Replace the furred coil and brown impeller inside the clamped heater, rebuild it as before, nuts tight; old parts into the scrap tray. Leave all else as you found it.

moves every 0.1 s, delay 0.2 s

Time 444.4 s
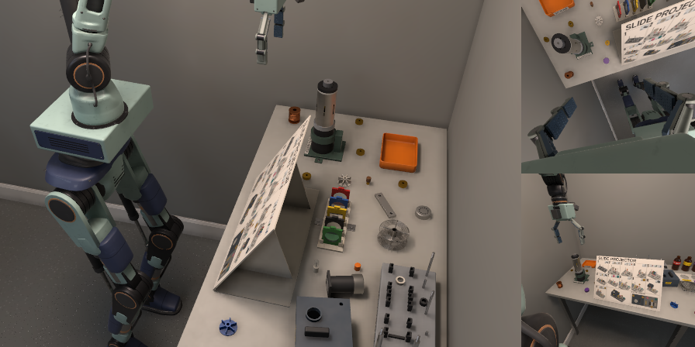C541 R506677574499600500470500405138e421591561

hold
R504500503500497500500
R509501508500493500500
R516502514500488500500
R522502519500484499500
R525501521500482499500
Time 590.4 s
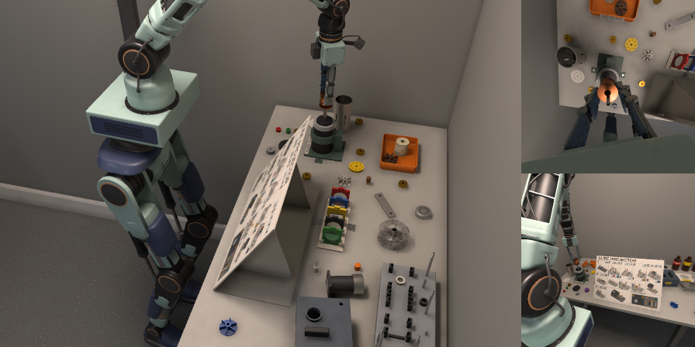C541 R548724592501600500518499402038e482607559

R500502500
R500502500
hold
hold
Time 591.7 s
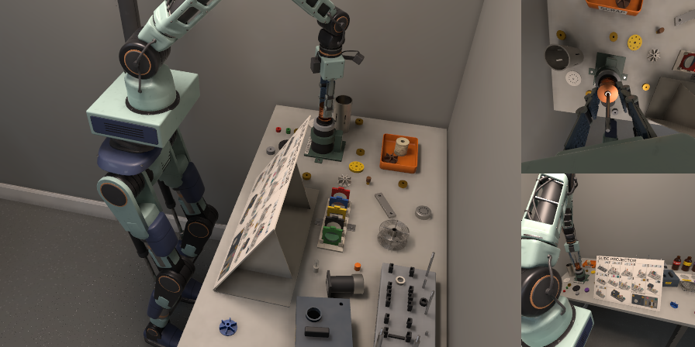C541 R548736592500600500518500402038e487612560

hold
hold
hold
R499503501
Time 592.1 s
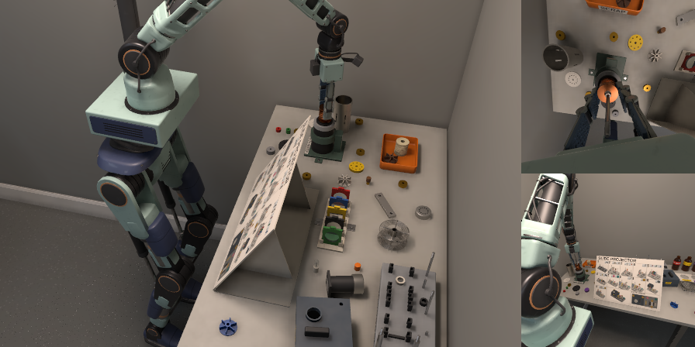C541 R548737592501600500518500402038e488613560

hold
R499504501
hold
hold
R500503501500500501514
R500502501
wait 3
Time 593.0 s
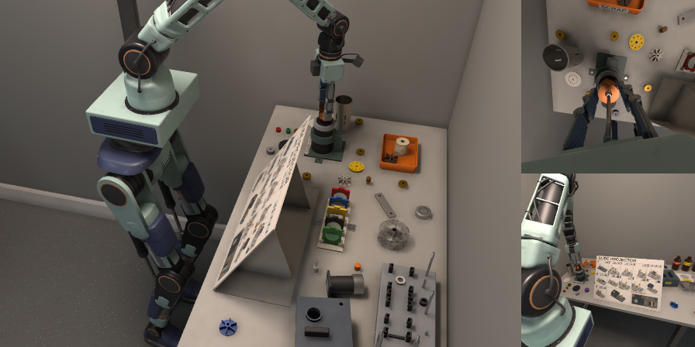C541 R548738592500600500518500402051e488613560

hold
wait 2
R500492500
R500482500500501500500
R499467500500504500500
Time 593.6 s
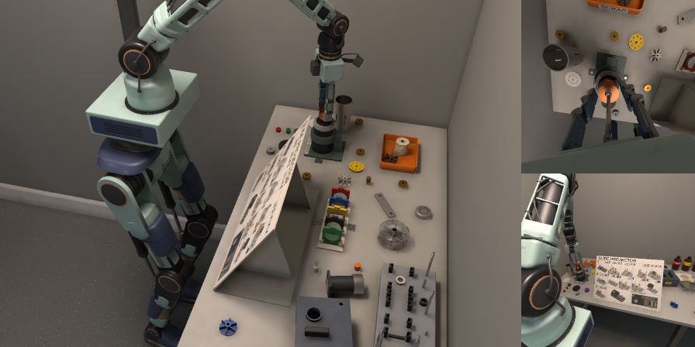C541 R548738592500600500518500402052e488613560

R500456499500506500500
R500449500500507500500
R499450501500507500492
R495458506500507500500
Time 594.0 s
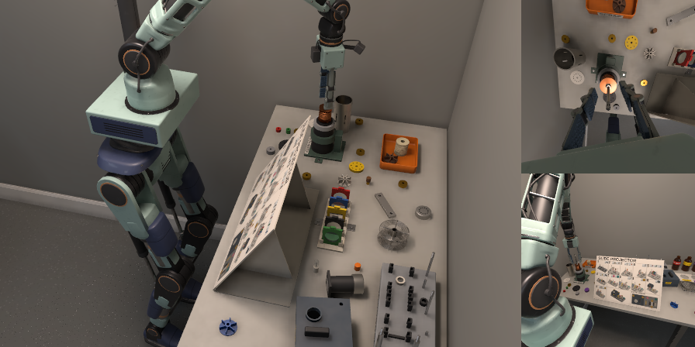C541 R548721592500600500512500401052e479605560

R489470513500506501500
R479487525500506501500
R471503535500507500500
R470518536500509500500e495497512
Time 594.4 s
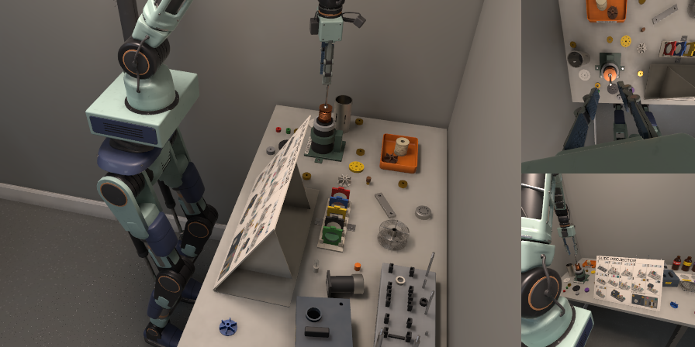C541 R545706595500600500503500400044e472600562

R474531531500510501500
R483543520500509501500
R491550511501508500500
R496554505501508500500
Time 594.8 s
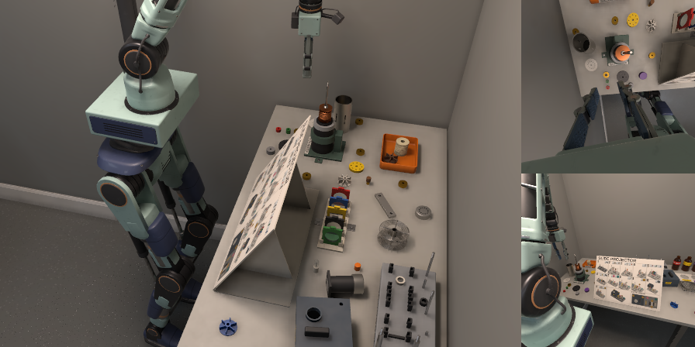C541 R532715610500600500488500401044e472600569

R499554501500507500500
R500555500500505500500
R500553500501503500500
R499550500
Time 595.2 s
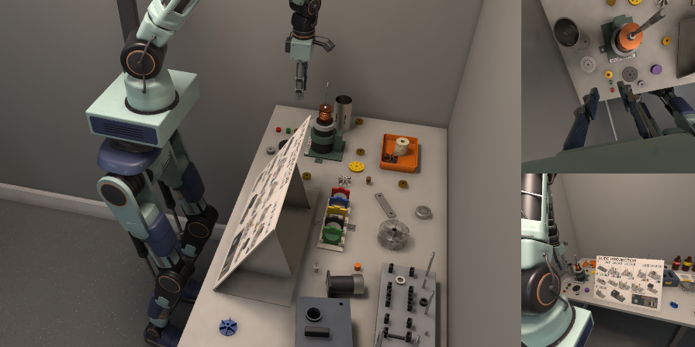C541 R531739612500600499477499403044e484609574

R500544500e522525510
R500532500500500499500e516519507
R500519500
R500508499
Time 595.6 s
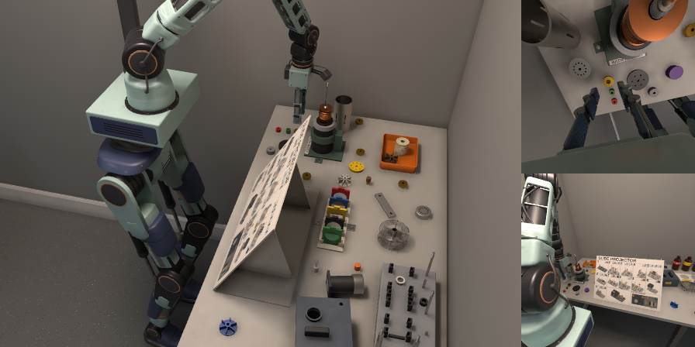C541 R531758612499600500475500403044e492618578

R500504499
R500501500
hold
hold
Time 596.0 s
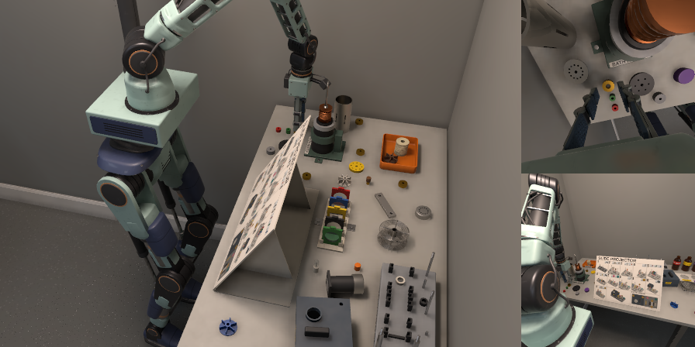C541 R531763612500600500475500403044e495621579

hold
R500505500
R499511500
R499514501
R500514500
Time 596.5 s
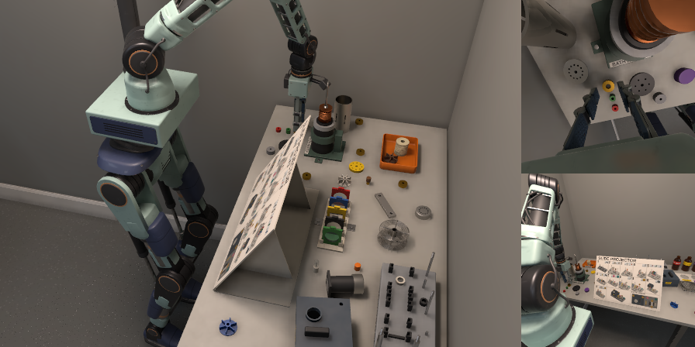C541 R531764612500600500475500403044e495621580

R500511500
R500508500
R500504500
hold
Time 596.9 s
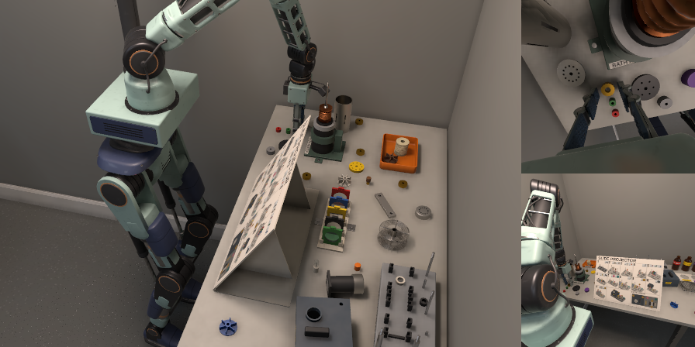C541 R530770612500600500475500403044e498625582

hold
R500500500500500500460
R500500500500500500460
R500500500500500500460
R500500500500500500462
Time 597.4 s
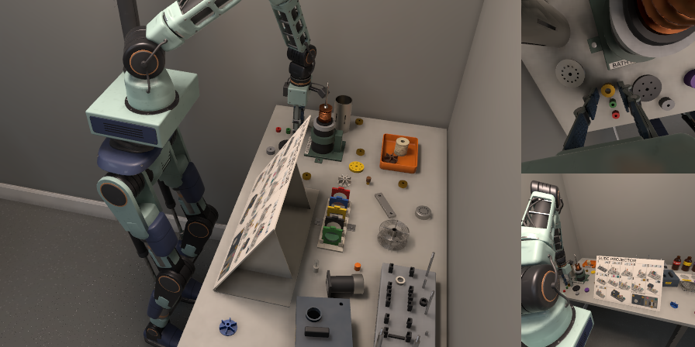C541 R530771612500600500475500403042e498626582

hold
hold
hold
hold
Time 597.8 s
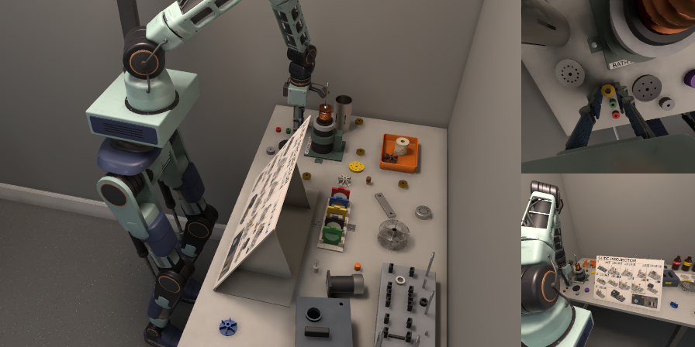C541 R530771612500600500475500403029e498626582

hold
hold
R500493500
R500485500
R500471500
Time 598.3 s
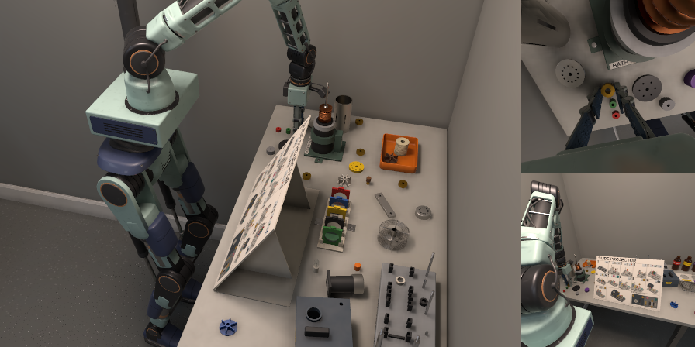C541 R530770612500600500475500403028e498625582

R500460500
R500452499
R500448500
R500447501500498501500
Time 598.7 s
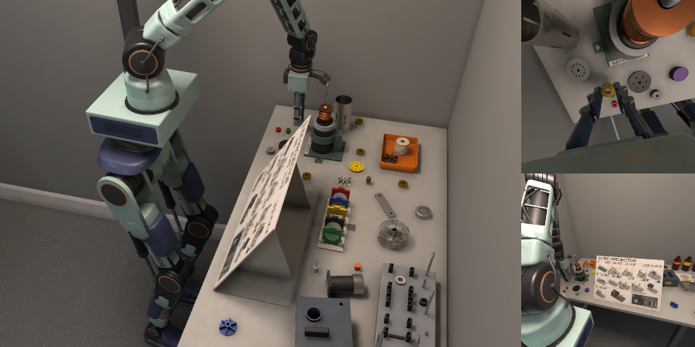C541 R530757612501600500475500403028e493618579

R500447500500495501500e475477485
R501447500500492500500e475480486
R501447499500491500500
R503448498499491501500
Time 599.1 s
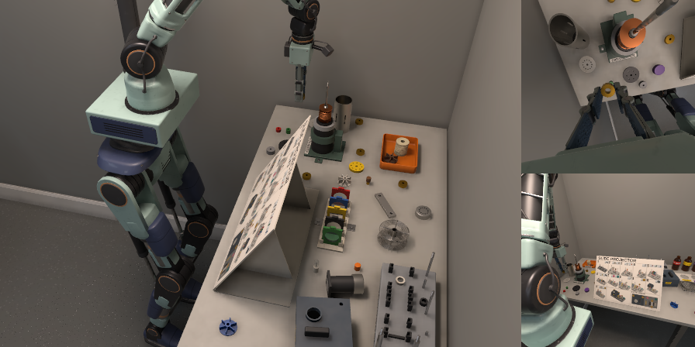C541 R530733612500600500480500402028e481606572

R506449494499490501500
R515455484500488500500
R523464474500487500500
R529478467500488500500
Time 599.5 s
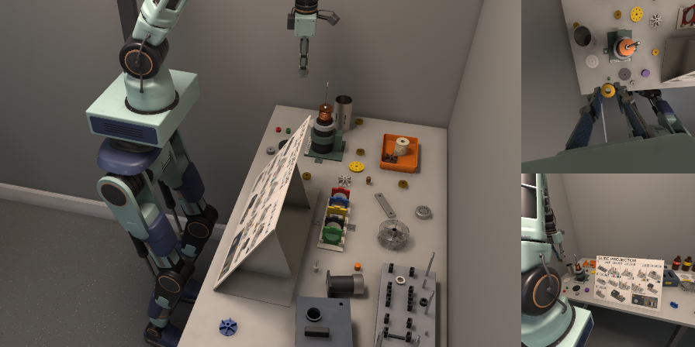C541 R532710610500600500495500400028e469598569

R533491464500490500500
R527502470500492500500
R518508480500494500500
R509511490499496499500
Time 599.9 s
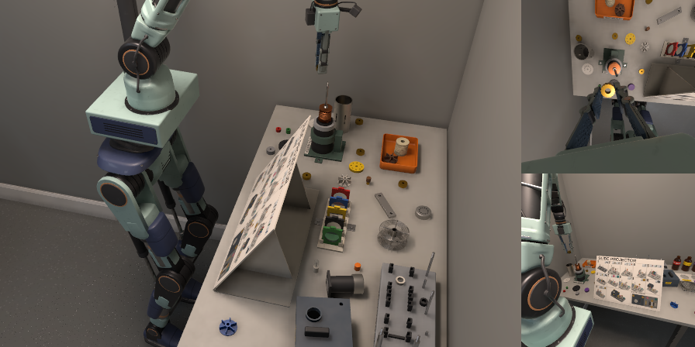C541 R545702596500600501512501401028e470599562

R503512496499497499500
R501507500
R500502500
hold
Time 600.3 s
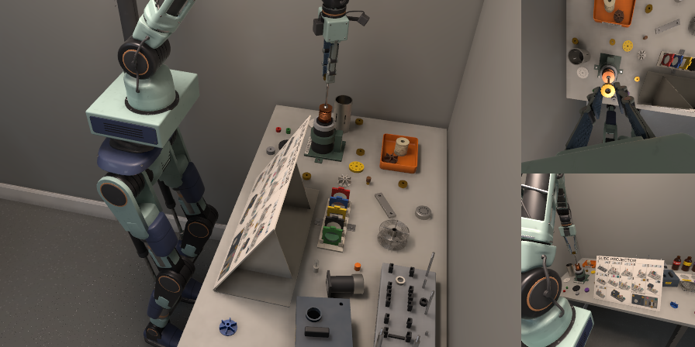C541 R548707592500600500518500402028e474602560

hold
R500503500
R500506500
R499508500
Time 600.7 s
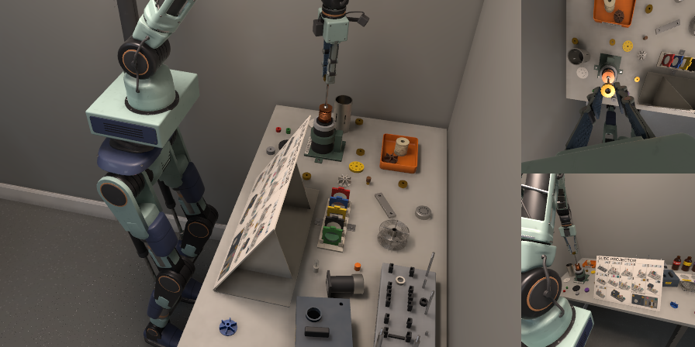C541 R548707592500600500518500402028e475602560

R499511500
R500518500
R501525500
R500530500e513511496
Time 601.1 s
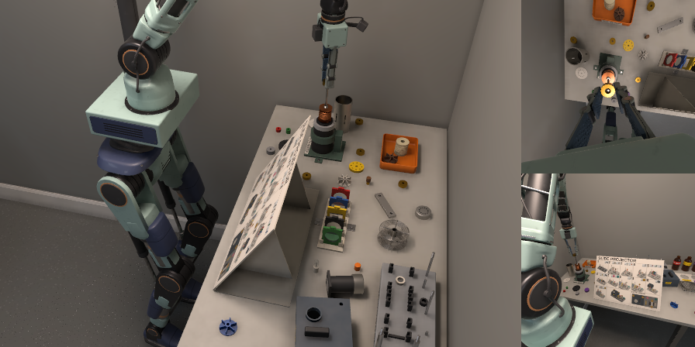C541 R548712592500600500518500402028e476603560

R500530501
R500526500
R500520500
R500513500
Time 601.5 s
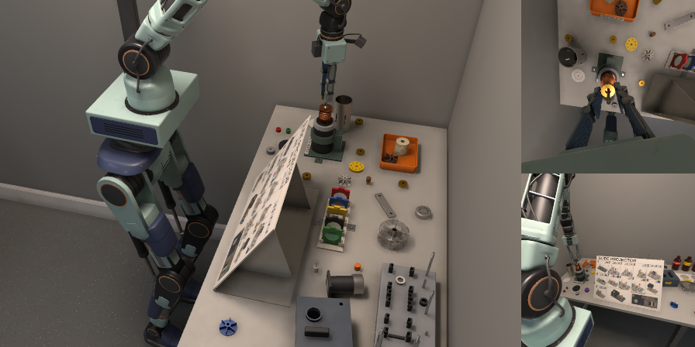C541 R548724592500600500518500402028e481607559

R500508500
R499506500
R499508500
hold
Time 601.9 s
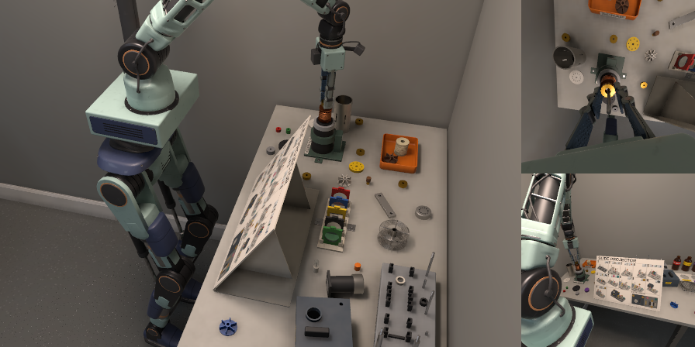C541 R548729592501600500518500402028e484609559

hold
R499505500
R499502500
R499502499
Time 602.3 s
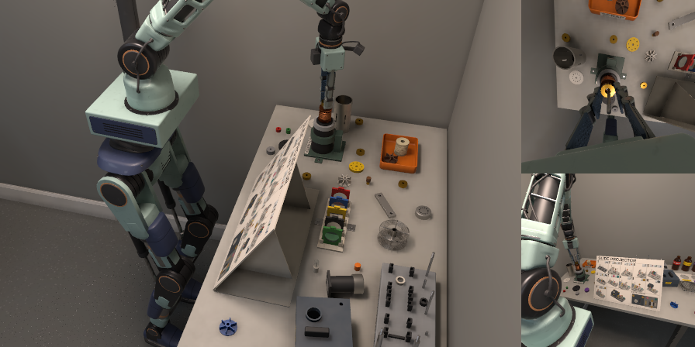C541 R548729592501600500518499402028e484609559

hold
R499503499
R500503499
hold
R500503500
hold
R500503501
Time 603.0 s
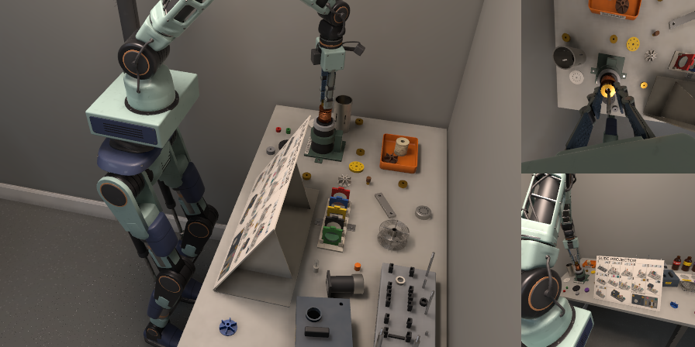C541 R548729592500600500518500402028e484609559

R499503501
hold
R498503500
hold
R499503500
R499504500
R499505500
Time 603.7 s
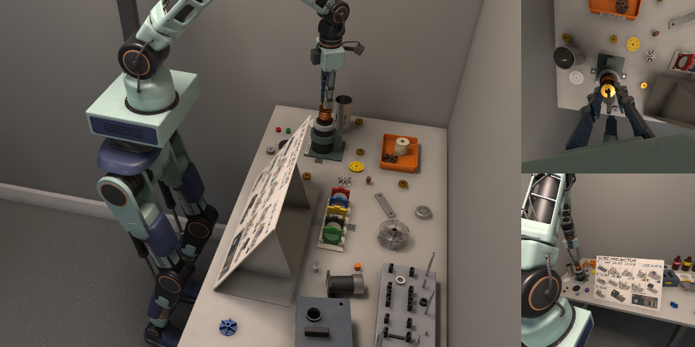C541 R548729592501600500518500402028e484609559

R499506500
R499507500
hold
R499508500
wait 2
R499504500
R499502500
R499502499
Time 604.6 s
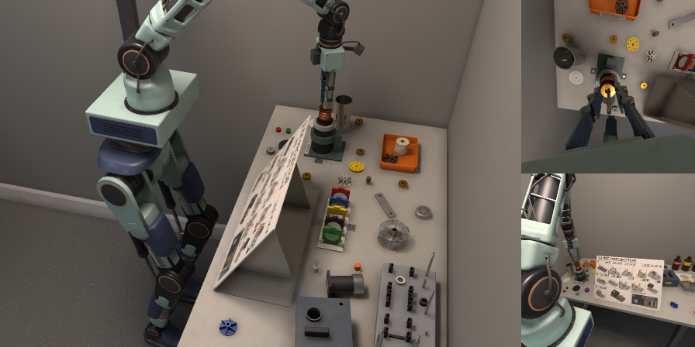C541 R548729592501600500518499402028e484609559

R498502498
R499503498
R501502499
R502500500
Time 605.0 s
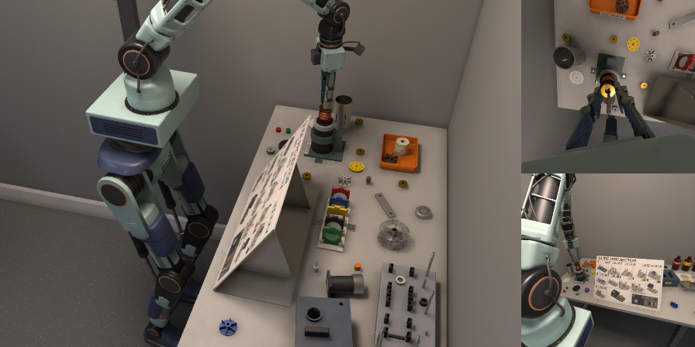C541 R548729592500600500518500402028e484609559

R502499501
R501499502
R501499503
R500499503
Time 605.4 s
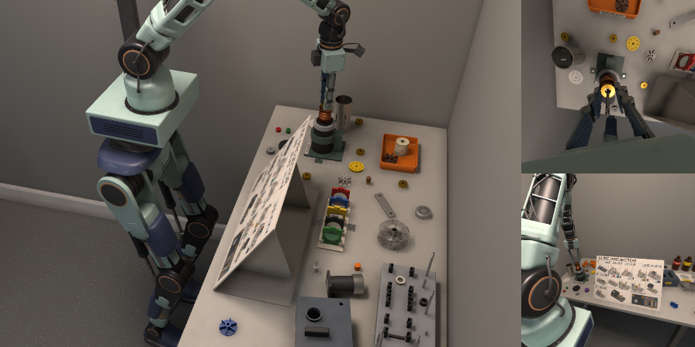C541 R548730592500600500518500402028e484610559

R499499503
R498499502
hold
R499500501
R500500501
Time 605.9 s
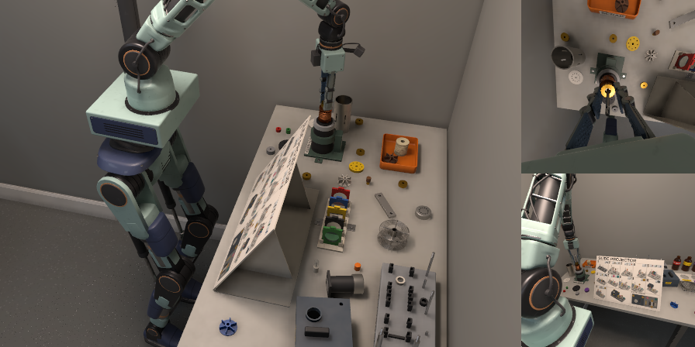C541 R548730592500600500518500402028e484609559

R500501501
R500502501
R500503501
R500504501
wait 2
R500504501500523500500
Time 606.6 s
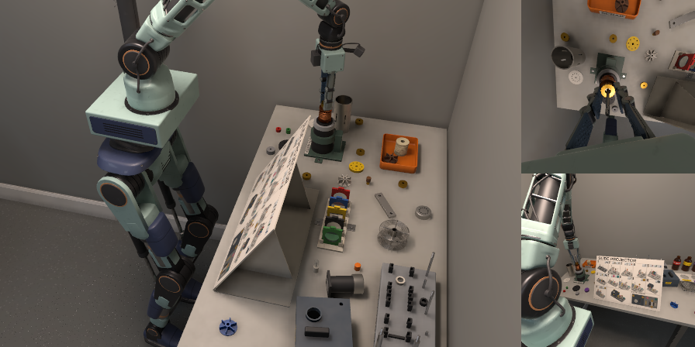C541 R548730592500600500518500402028e484610559

R500504501500546500500
R500504501500555501500
R500504501501555501500e499498514
R500504501501555500500e499498514
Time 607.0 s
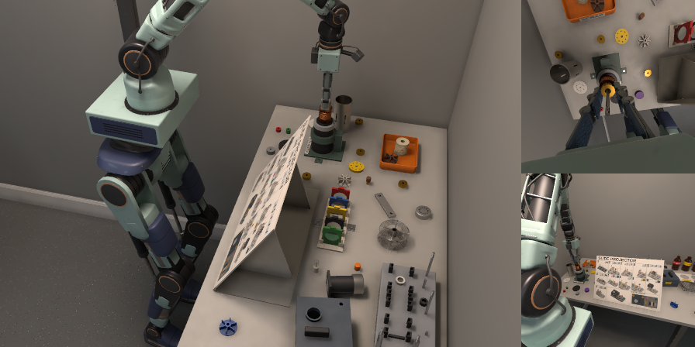C541 R548730592500600500474500403028e483609563

R500504501500557500500e499498516
R500504501500556500500
R500504500500556500500
R500504500500556500500
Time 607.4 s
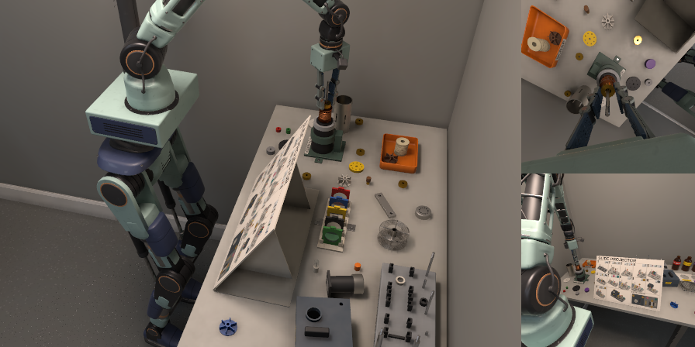C541 R548730592500600500411500454028e482607569

R500504500501556500500
R499504500501556500500
R499504500500553500500
R499504501500532501500
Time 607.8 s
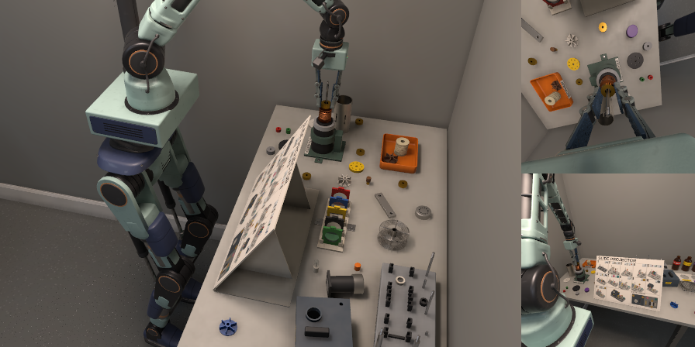C541 R548730592500600500407500535028e481606576

R499504501500512501500
hold
hold
R499503501500501501515
